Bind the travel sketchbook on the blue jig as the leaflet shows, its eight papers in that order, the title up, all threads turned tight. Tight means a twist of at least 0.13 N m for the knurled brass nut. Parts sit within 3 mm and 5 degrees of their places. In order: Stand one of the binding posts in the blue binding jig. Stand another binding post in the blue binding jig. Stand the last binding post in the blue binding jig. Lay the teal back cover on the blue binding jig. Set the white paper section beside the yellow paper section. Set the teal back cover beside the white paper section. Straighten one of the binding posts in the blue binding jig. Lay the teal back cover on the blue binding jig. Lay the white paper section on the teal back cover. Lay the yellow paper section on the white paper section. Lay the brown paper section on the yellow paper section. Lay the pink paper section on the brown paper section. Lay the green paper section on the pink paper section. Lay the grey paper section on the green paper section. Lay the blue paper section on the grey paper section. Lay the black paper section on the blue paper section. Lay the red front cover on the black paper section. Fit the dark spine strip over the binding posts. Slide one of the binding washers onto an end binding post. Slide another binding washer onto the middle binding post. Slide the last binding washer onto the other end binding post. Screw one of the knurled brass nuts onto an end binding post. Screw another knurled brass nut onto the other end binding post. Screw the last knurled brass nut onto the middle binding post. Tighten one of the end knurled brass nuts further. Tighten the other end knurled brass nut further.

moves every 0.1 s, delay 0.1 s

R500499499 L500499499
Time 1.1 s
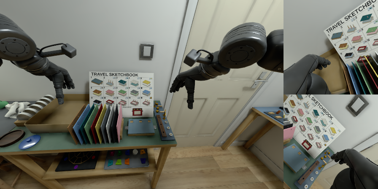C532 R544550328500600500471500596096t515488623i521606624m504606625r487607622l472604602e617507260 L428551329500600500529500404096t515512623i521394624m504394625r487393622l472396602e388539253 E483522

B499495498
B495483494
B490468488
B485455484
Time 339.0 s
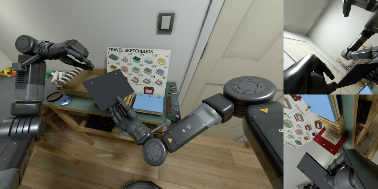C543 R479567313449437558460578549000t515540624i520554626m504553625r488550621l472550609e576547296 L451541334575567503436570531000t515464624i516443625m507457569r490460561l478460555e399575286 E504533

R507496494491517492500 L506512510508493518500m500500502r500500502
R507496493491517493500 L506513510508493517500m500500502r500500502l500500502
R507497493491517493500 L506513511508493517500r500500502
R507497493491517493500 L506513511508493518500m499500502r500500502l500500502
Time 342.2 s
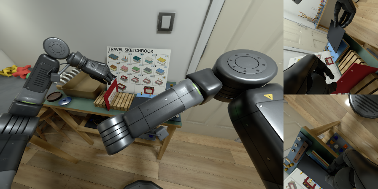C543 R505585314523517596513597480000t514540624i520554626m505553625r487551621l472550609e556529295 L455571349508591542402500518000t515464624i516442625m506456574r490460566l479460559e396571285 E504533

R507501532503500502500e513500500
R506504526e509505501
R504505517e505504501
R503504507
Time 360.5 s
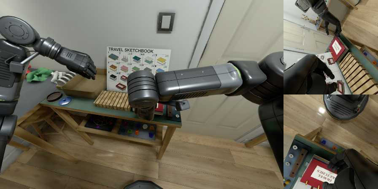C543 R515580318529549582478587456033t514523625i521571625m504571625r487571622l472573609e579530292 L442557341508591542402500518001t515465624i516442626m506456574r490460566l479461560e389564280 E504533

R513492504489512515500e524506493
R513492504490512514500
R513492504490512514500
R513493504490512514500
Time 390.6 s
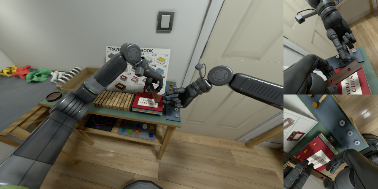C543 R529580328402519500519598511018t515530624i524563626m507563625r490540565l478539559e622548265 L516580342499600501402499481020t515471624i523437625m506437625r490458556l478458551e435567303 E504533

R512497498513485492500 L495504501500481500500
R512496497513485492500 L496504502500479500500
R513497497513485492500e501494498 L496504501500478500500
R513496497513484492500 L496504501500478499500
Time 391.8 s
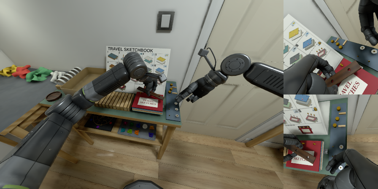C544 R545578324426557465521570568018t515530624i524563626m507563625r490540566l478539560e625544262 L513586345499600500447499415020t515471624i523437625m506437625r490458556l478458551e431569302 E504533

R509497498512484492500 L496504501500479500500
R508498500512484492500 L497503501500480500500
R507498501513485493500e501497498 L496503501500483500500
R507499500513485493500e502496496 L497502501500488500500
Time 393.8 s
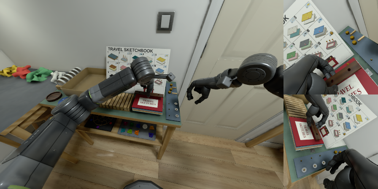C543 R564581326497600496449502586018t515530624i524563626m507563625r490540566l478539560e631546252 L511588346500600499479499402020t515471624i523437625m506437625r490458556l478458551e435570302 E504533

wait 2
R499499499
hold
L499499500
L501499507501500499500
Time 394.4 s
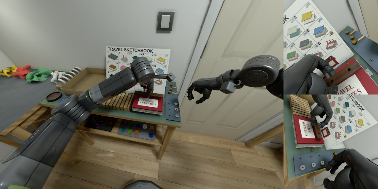C543 R565581326499600500444500583018t515530624i524563626m507563625r490540566l478539560e631546250 L511588347500600499479499402020t515471624i523437625m506437625r490458556l478458551e435570302 E504533

L504500514502500499500
L504501515502500498500
L503503512502500499500
L501505506
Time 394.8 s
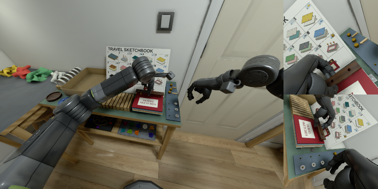C543 R565581326499600500444500583018t515530624i524563626m507563625r490540566l478539560e631546250 L513589351501600501479501402020t515471624i523437625m506437625r490458556l478458551e437570303 E504533

L500506502
L500504500
L499501500t501489498r500499500
hold
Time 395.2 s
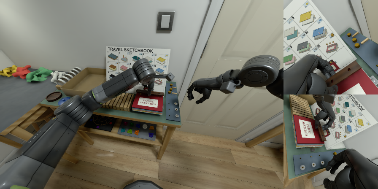C543 R565581326499600500444500583018t515530624i524563626m507563625r490540566l478539560e631546250 L513591353501600502479502402020t515471624i523437625m506437625r490458556l478458551e437571302 E504533

hold
L499499499
L499500499
L499501499
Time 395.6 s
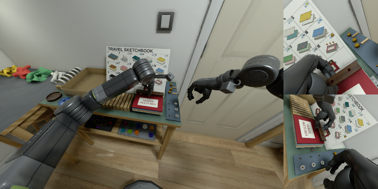C543 R565581326499600500444500583018t515530624i524563626m507563625r490540566l478539560e631546250 L513591353501600502479502402020t515472624i523437625m506437625r490457556l478458551e437571302 E504533

L499503499
L499503499
L499504499
L499503499500499499500
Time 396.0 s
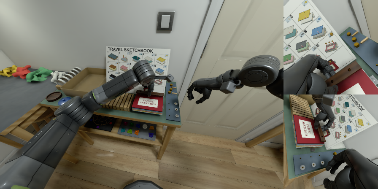C543 R565581326499600500444500583018t515530624i524563626m507563625r490540566l478539560e631546250 L513593353501600502479502402020t515472624i523437625m506437625r490457556l478458551e437572302 E504533

L499503499
L499503499
L499503499
L499503499
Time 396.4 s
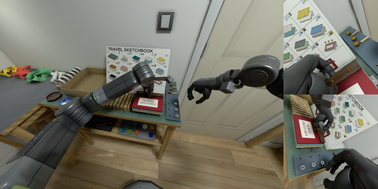C543 R565581326499600500444500583018t515530624i524563626m507563625r490540566l478539560e631546250 L513594353502600502480502402020t515472624i523437625m506437625r490457556l478458551e437573302 E504533

L499499499
hold
hold
hold
hold
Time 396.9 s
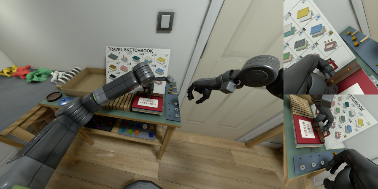C543 R565581326499600500444500583018t515530624i524563626m507563625r490540566l478539560e631546250 L513594353502600501480502402020t515472624i523437625m506437625r490457556l478458551e437573302 E504533

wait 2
Rt500496501i500506501m499497498
Rt499483503i498520503m498486486
Rt500470502i495532501m499482469
Rt500467499i495532498m500486458
Rt500473496i494523495m501494468
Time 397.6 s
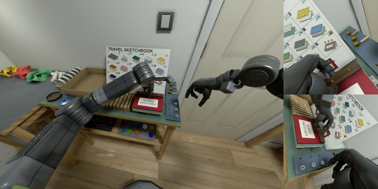C543 R565581326499600500444500583044t515508627i521589628m505546602r490540566l478539560e631546250 L513594353502600501480502402020t515471624i523437625m506437625r490457556l478458551e437573302 E504533

Ri495511496m501499485
Rt500493498m501499494
Ri499502499m500501496
hold
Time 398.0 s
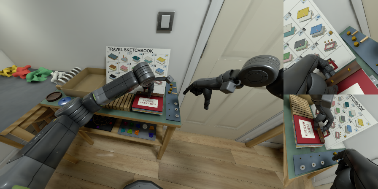C543 R565581326499600500444500583070t515488623i515605624m506543577r490540566l478539560e631546250 L513594353502600501480502402020t515472624i523437625m506437625r490457556l478458551e437573302 E504533

hold
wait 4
R497501500500502500500t500501501i499494502 Lt501490497m500505498
R494503501500503500500t500506501i500486502 Lt501496499i500502499m500502499
R492505502500504500500t500511501i500483498 Lt500501500i500499500m500499500
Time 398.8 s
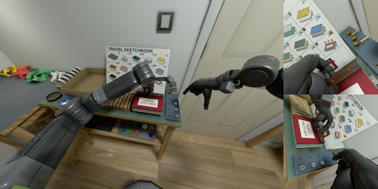C543 R564581327499600500445500584070t515489623i515603624m506544575r490540566l478539560e631546250 L513594353502600501480502402020t515472624i523437625m506437625r490457556l478458551e437573302 E504533

R492505503500505500500t500514501i500488496 L499497499t500501500
R493505503500505500500i500491488 L499489499t500502500i500498500m500498500
R493506503500505500500i501489485 L498480499500501500500t500502500i500498500m500498500
R492508502500505499500t500501497i501489487 L493474497501504501500t500504500i500496500m500496500
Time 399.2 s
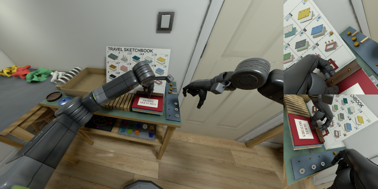C543 R562584328499600500450500587045t515504625i515583617m506544575r490540566l478539560e630547252 L513592353502600501480502402024t515474624i523435625m506435625r490457556l478458551e437572302 E504533

R491512502500506499500t500505493i501490494 L486474494503509502500t500503500i500496500m500496500r500501502l500501502
R491514503501506500500t501510485i501491498 L476477490504514503500t500501500r500503504
R491514504501506500500t501511484i501495500 L468478488505518503500r500502506l501502505
R491513504500506500500t501510488i501496500 L464479487505520503500r500501504l501503504
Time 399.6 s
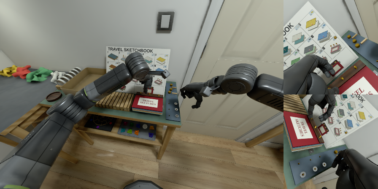C543 R559589329499600500457500590030t516512615i517570608m506544575r490540566l478539560e629548255 L507583351499600505467504406031t515476624i523431625m506431625r490459559l478459553e432569302 E504533

R491513503500506500500t501510495 L464479486505521504500l501502505
R492513503500506500500t501508499i500499500 L465480487505521504500r500500502l500501504
R492513503500506500500t500501499i500496499m500500499r500500499l501500499 L466480488505521504500r500500502
R492512503500505499500i499500500r499500500l501500500 L465483490505520504500r500500502
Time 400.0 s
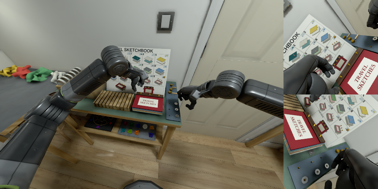C543 R556594331499600500464500593018t517523607i517568608m506544575r490540566l478539560e627549258 L494576346497599513443509418031t515476624i524431625m506431625r490460563l479461559e418567298 E504533

R492512503500505499500t500503499r499500500 L465484491505520504500r500500502e465494484
R493512503501505500500t500504499i500498499r500500499l500500499 L465486493505520504500r500500502
R493512502501505500500t500501500i500501500m500500501r501500500l500499500 L466486494505521504500
R495511501500504500500t501500500i500499500l500500501e496501506 L466487496505521504500
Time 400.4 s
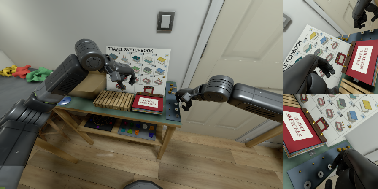C543 R554599332500600500471500596015t517525606i517567607m506544574r490540565l479539559e625551262 L481570344496598521423510437031t515476624i524431625m506431625r490460565l478461559e405565292 E504533

R496508501t501501501i500502501r500500501l500500501 L466488497506521504500
R498506501500502500500i500501500 L465488497506521504500
R498506500t500501500 L465489496505521504500
R498506500 L466489496505520504500
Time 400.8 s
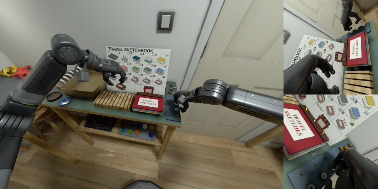C543 R552603333500600500474500597016t518525607i517568608m506544575r490540566l478539560e624552264 L468566343498596529408509462031t515476624i524431625m506431625r490460566l478461559e395564286 E504533

R498506500500501500500 L466489497505520504500
L466489497506521504500
L466488497505521504500
L466488496505521504500
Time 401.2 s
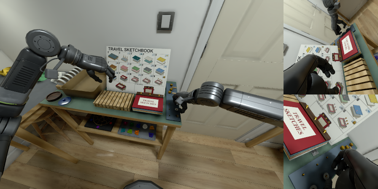C543 R552605333500600500475500597016t518526606i517568608m506544575r490540566l478539560e624553264 L456562342502593536401507488031t515476624i524431625m506431625r490460566l478461559e389563281 E504533

L467488497505520504500
L471490497505518504500
L477492498504514503500
L486495498503509502500
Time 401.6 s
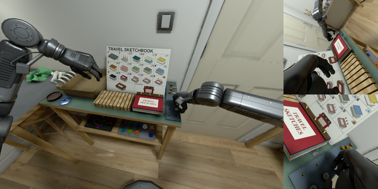C543 R552605333500600500475500597016t518526606i517568608m506544575r490540566l478539560e624553264 L444558341507591541401502514031t515476624i524431625m506431625r490460566l478461559e387562278 E504533

hold
hold
hold
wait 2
R501499499
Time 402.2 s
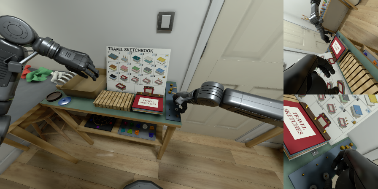C543 R552605333500600500475500597016t518526606i517568608m506544575r490540566l478539560e624553264 L441557341508590542402500519031t515476624i524431625m506431625r490460566l478461559e386561278 E504533

R502499499 L502499499
hold
hold
hold
R500506499
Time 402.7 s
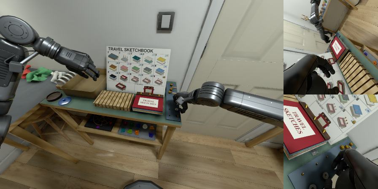C543 R552605333500600500475500597016t518526606i517568608m506544575r490540566l478539560e624553264 L442557341508590542402500519031t515476624i524431625m506431625r490460566l478461559e386561278 E504533

R500512498
R500517497
R500514498
R500510498
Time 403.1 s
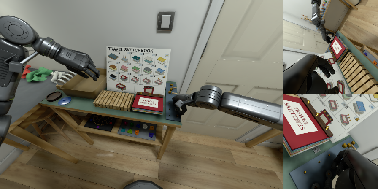C543 R552609333500600500475500597016t518526606i517568608m506544575r490540566l478539560e624555264 L442557341508590542402500519031t515476624i523431625m506431625r490460566l478461559e386561278 E504533

hold
hold
Rt500503500i500497500
Rt500505500i500495500
hold
